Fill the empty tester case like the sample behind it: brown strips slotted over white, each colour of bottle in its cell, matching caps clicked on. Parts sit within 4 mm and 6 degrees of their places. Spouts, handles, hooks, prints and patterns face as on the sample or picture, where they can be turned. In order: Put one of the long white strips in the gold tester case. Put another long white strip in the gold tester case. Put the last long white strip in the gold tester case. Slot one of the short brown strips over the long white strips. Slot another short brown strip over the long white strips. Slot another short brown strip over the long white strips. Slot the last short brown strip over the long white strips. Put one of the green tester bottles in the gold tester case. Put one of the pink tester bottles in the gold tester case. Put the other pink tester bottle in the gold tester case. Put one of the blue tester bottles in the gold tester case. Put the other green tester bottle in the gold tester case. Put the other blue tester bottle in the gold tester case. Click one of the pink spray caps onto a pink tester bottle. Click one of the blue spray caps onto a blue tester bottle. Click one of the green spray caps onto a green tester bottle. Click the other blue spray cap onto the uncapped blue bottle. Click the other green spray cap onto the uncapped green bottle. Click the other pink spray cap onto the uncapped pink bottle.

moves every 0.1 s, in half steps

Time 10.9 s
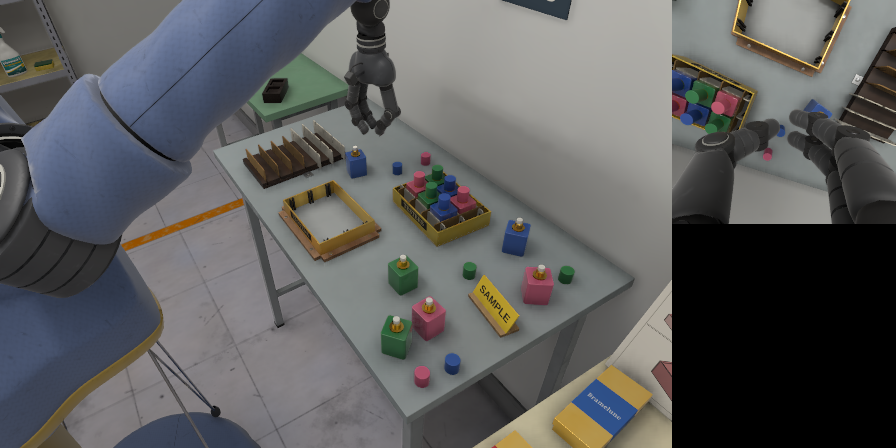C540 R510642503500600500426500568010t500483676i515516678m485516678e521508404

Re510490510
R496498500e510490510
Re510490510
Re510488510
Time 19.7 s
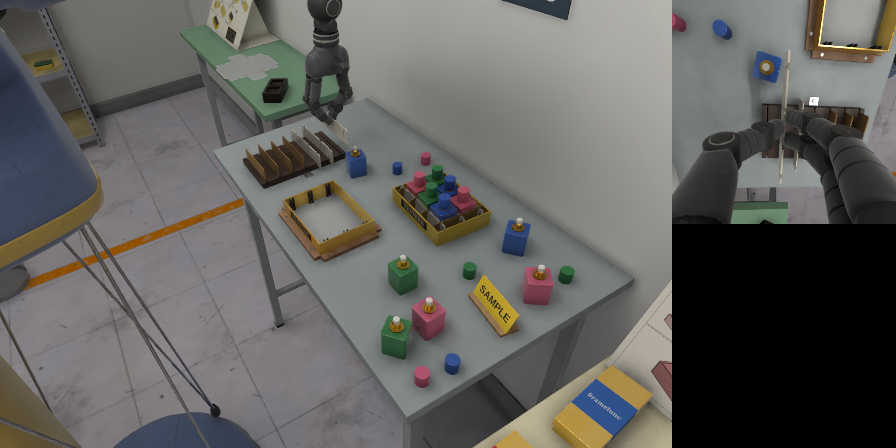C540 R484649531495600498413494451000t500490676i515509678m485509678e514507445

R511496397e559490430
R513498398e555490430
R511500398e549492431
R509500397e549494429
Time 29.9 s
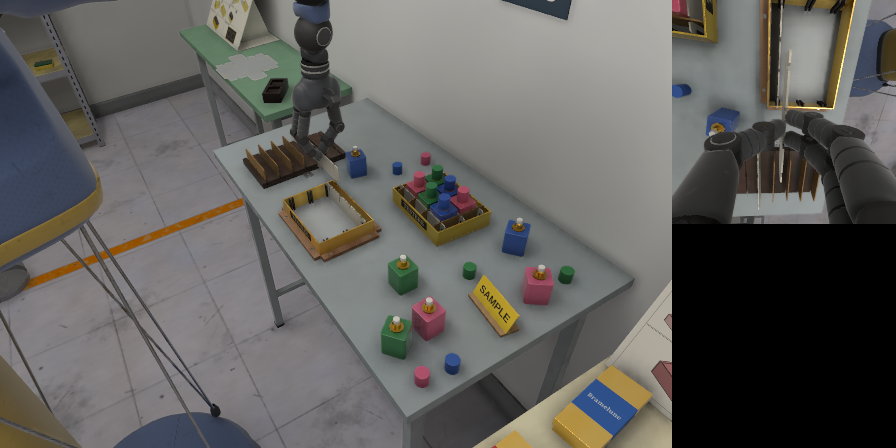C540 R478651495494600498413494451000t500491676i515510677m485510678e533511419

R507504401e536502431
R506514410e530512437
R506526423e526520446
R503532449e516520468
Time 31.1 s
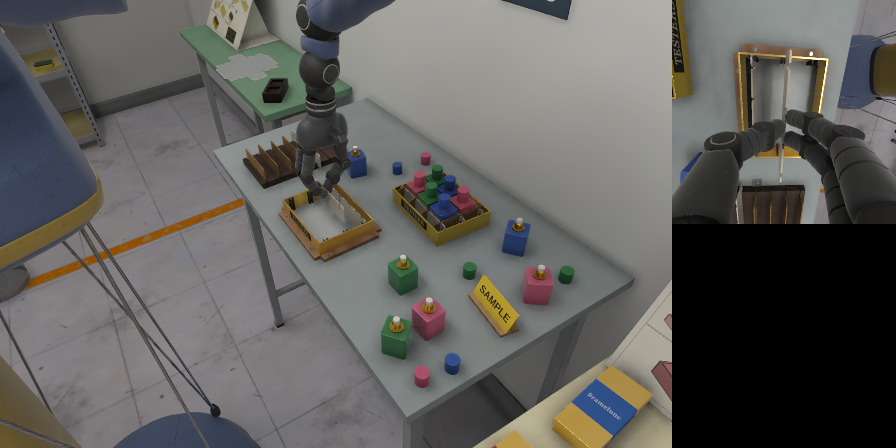C540 R480660471494600497413493451000t500491676i515510677m485510678e541515404

R497504501497500498500
R497508501
R496508503497500498500
R496508503497500498500
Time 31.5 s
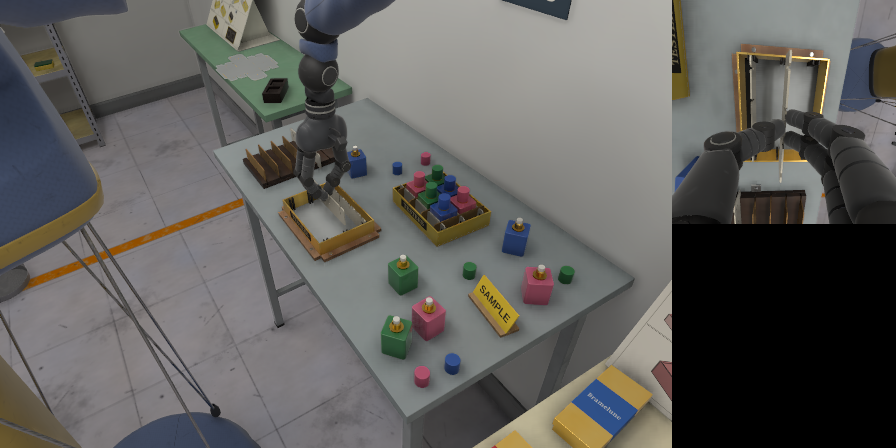C540 R480662472495600494413493452000t500491676i515510677m485510678e540516406

R498508503495500497500
R496508503
R496508503497498498500
R496508503
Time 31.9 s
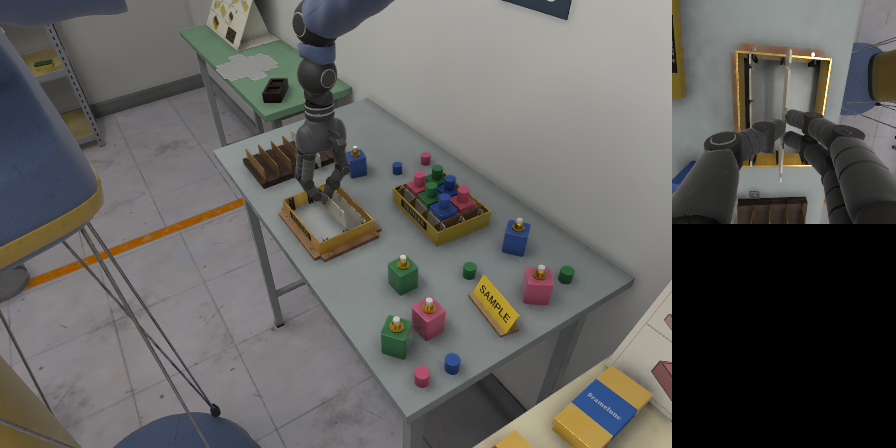C540 R480664472496599491413492451000t500491676i515510677m485510678e538517410

R495506504500500500500
R496506503503500502500
R498508499505500503500
R499508497505500503500
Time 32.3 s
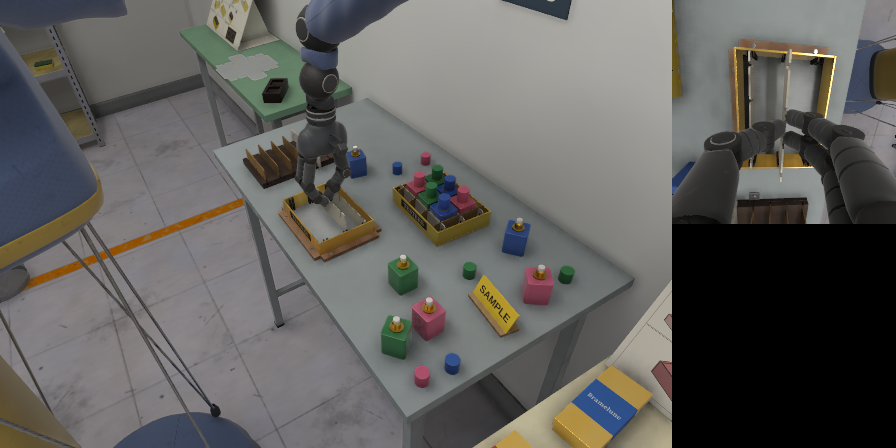C540 R480666472495600493413492451000t500491676i515510677m485510678e539519409

R498508499507500504500
R497508498505500503500
R498508499
R497508501
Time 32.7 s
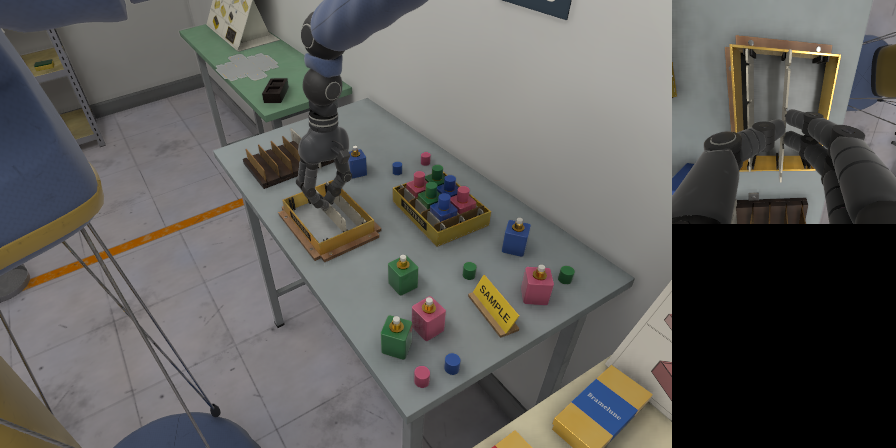C540 R480669472493600496413492451000t500491676i515510677m485510678e540521406

R497508501
R497508501
R497510501
R496510500
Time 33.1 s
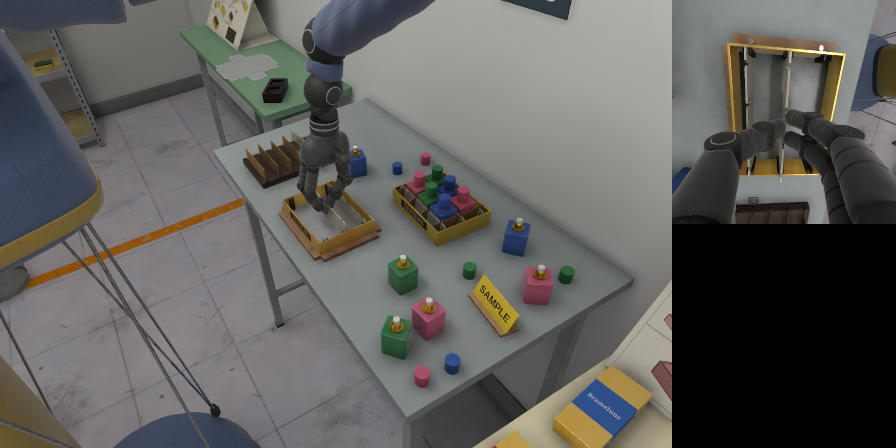C540 R480671472493600496413492451000t500491676i515510677m485510677e540523406

R496510500
R497508501
R498508499
R498506499
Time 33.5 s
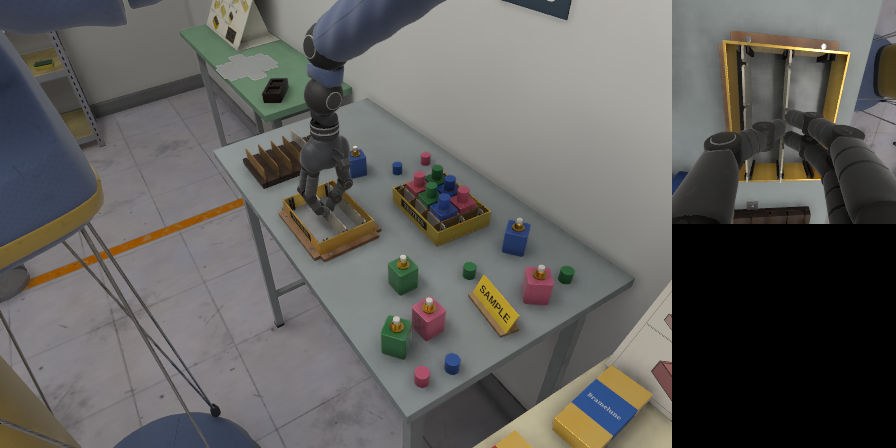C540 R480674472493600496413492451000t500491676i515510677m485510677e540525406

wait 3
Rt500510496i500492497m500492497
R497496501t500501500i500499500m500499500
Rt500499500i500501500m500501500
Rt500498500i500503500m500503500
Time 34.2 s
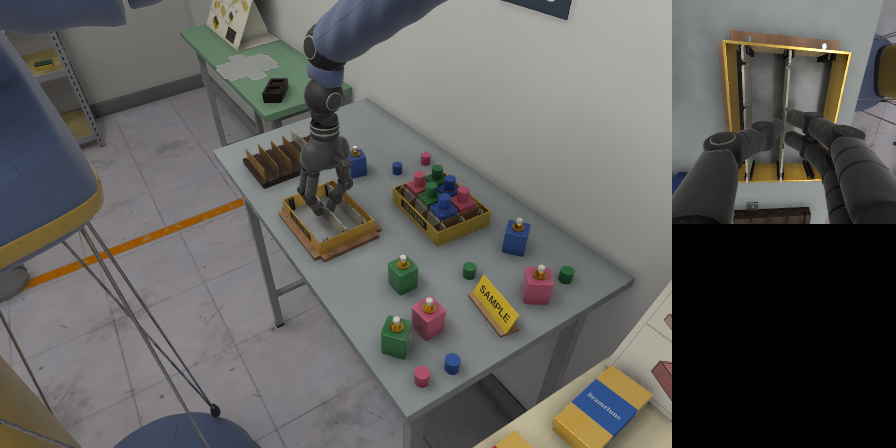C540 R480674472493600496413492451000t500489677i515512678m485511678e540525406

Rt500497499i500504499m500503499
Rt500497499m500503499
Rt500496500i500502500m500502500
R498494499
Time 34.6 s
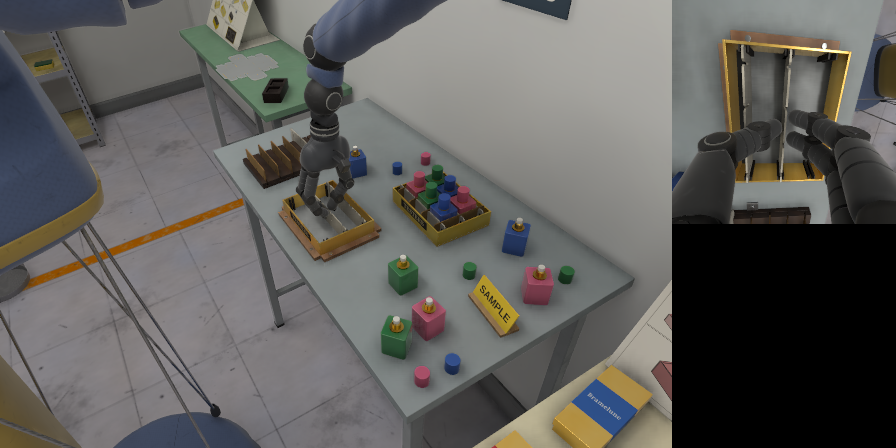C540 R480674472493600496413492451006t500485676i515515677m485514677e540525406

R498476499t500497501m500501501e503484495
R496456503e506466494
R494444515e501464503
R489444528e497468514
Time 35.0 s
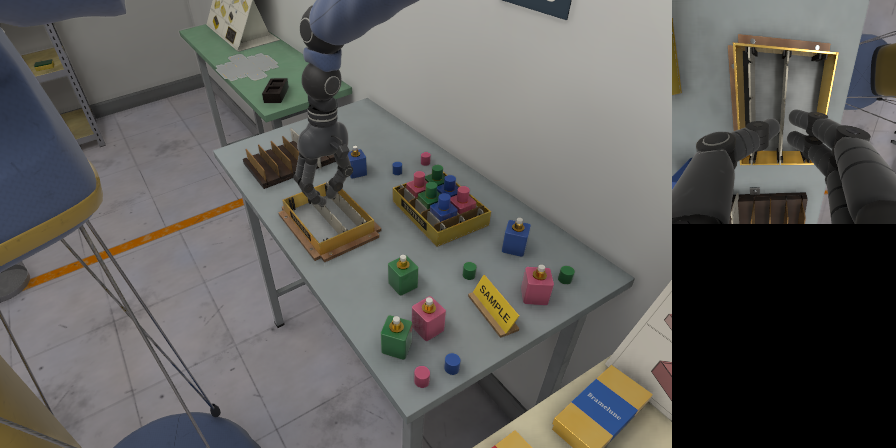C540 R480664474493600496413492451009t500483677i515515678m485515678e540520406

R485452560e483474539
R478470581e471490561
R477478599e462496573
R474494600e459506573
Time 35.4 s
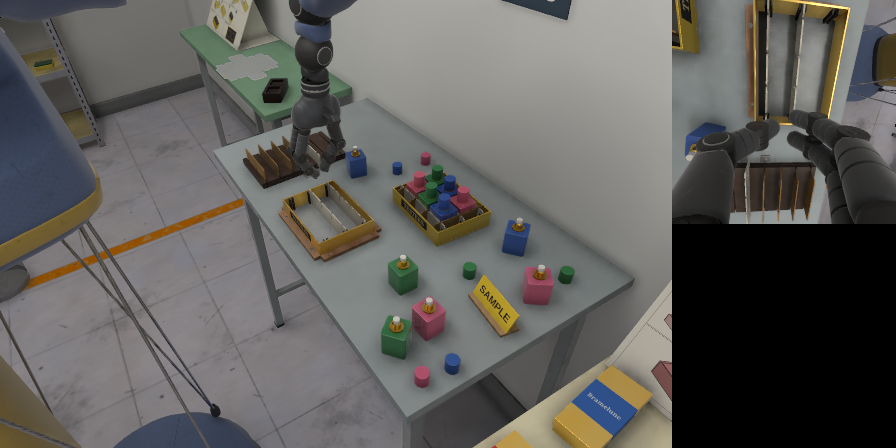C540 R476658493493600495413491451009t500483677i515515678m485515678e534516418

R474496600501502498500
R474494600
R476494601503500499500
R474500600e444510572
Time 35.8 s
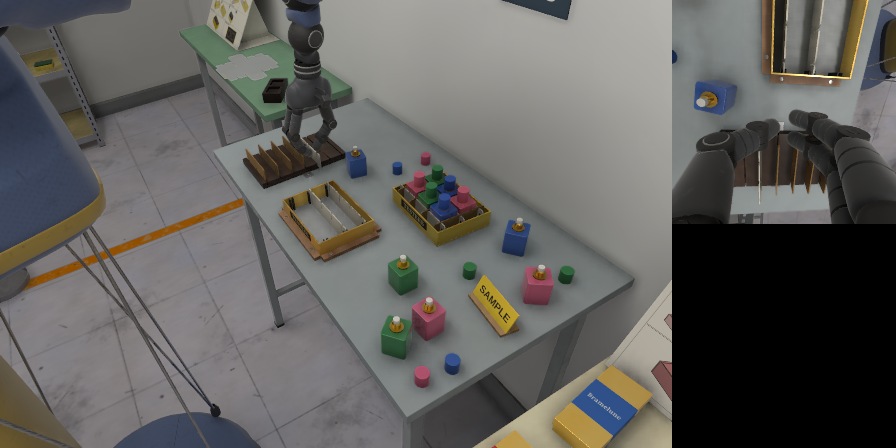C540 R471658515493600496413492451009t500483677i515515678m485515678e523518435

R476500601
R475502603
R475514596
R477520588
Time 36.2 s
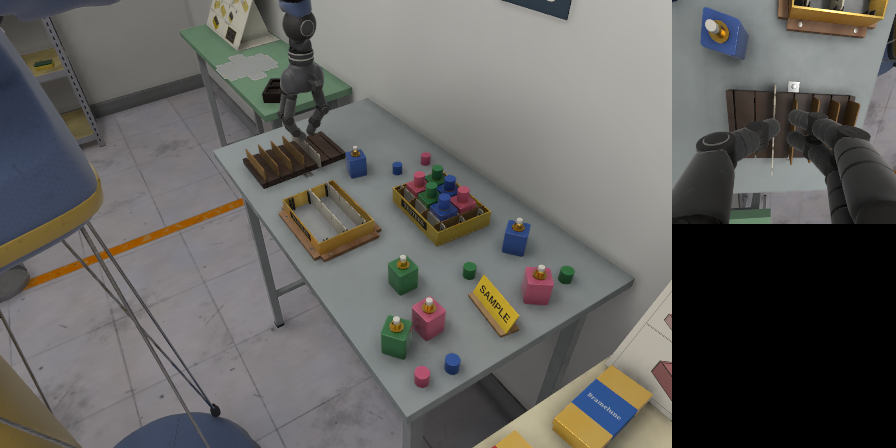C540 R466660538493600496413492451009t500483677i515515678m485515678e509521451

R483532564
R489542540
R495540518
R495532504
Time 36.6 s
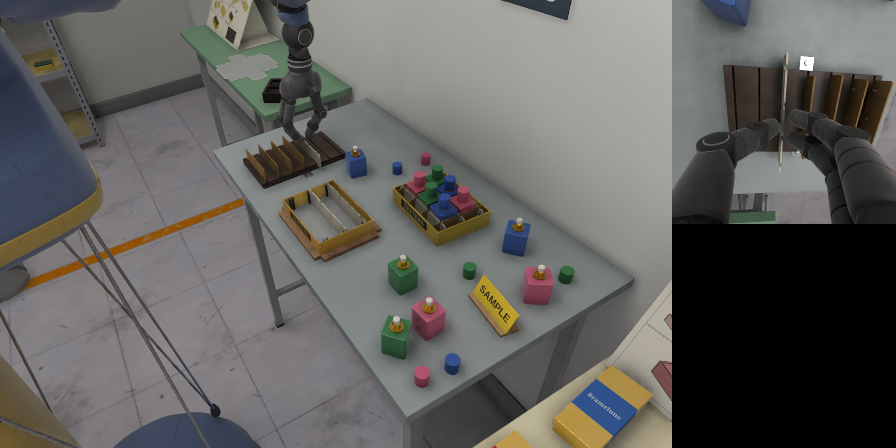C540 R464668546493600496413492451009t500483677i515515678m485515678e499528458

R499526497e491516504
R499520497
R498510499
hold
